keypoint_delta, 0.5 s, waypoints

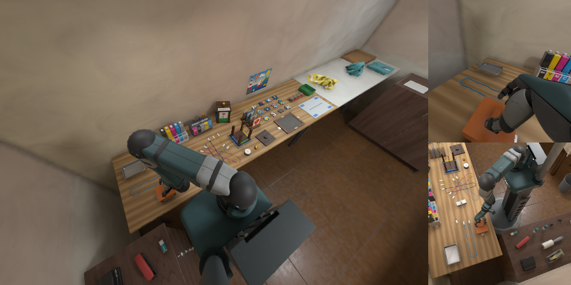R -327 913 262, -45 85 -28, -53 0 85, 33, tips 15 14 124, 15 80 125, 6 44 74. Base. Camera 1016, 0 83 55, 100 0 0

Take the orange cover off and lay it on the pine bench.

R504524499502501497498501505t500500500i500501500m500500500 B500500500
